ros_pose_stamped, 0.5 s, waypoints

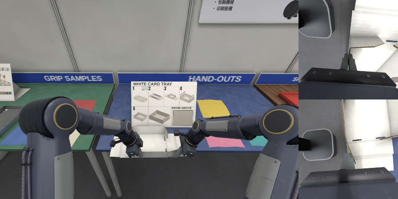R 473 -152 831, 0 38 -93, 100 0 0, 0. L 470 45 834, 0 -34 -94, 100 1 0, 2. Base. Camera 60 -1 1511, 80 0 -61, 0 -100 0
right_pose: {position: {x: 0.4733, y: -0.1517, z: 0.8309}, orientation: {x: -0.695, y: -0.693, z: -0.136, w: 0.137}}
right_gripper: {position: 0.0000}
left_pose: {position: {x: 0.4702, y: 0.0454, z: 0.8337}, orientation: {x: 0.694, y: 0.698, z: -0.123, w: 0.125}}
left_gripper: {position: 0.0021}
base: {forward: 0.0000, left: 0.0000, turn_left: 0.000}

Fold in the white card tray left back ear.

right_pose: {position: {x: 0.4871, y: -0.1492, z: 0.8305}, orientation: {x: -0.695, y: -0.692, z: -0.136, w: 0.136}}
left_pose: {position: {x: 0.4696, y: 0.0459, z: 0.8336}, orientation: {x: 0.696, y: 0.696, z: -0.126, w: 0.121}}
left_gripper: {position: 0.0000}
base: {forward: -0.0004, left: 0.0000, turn_left: 0.000}
